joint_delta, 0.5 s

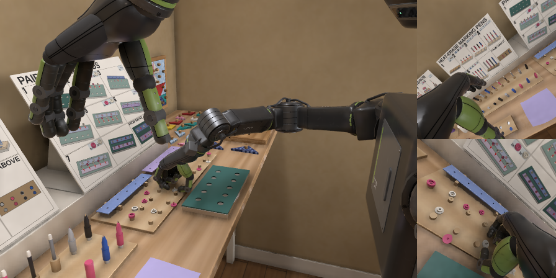R joints 75 37 -75 101 -134 79 -118, 557 -129 3, 0 0 -100, 100 2 0, 11, tips 17 28 106, 17 66 107, 6 43 74, -10 40 66, -22 39 60. L joints -4 133 34 103 119 -70 34, 424 285 327, 0 0 -100, -100 0 0, 96, tips 15 12 123, 21 -106 124, 4 -106 125, -13 -107 122, -28 -104 102. Torso joints 331. Base. Camera 214 566 435, 31 -89 -34, -94 -33 0

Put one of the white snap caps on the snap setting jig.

R499500499500500500500492t500506500i500493500m500500500r500499500l500499500 L501500500500500500500500 B500500500
